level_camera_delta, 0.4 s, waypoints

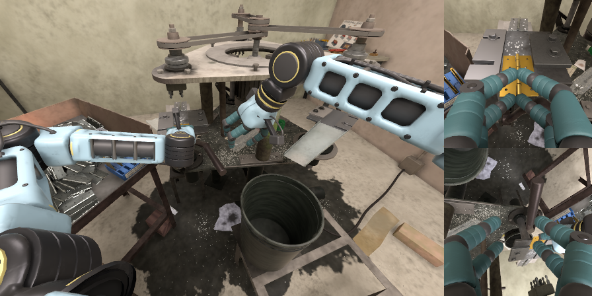R 46 276 368, -35 89 29, -89 -21 -41, 39, tips 19 -28 131, 19 28 131, -19 28 131, -19 -28 131. L -142 352 497, -20 41 89, 97 -1 22, 0, tips 19 5 131, 19 -7 131, -19 -10 130, -19 4 129. Base. Head 29 40. Camera 573, 0 65 76, 100 0 0

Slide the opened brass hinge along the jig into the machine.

R500500500500500500501t500500500i500501500m500500500r500500500 L496509516500500501500t500497499i500506497m500502499r500499499 B500500500 E500500
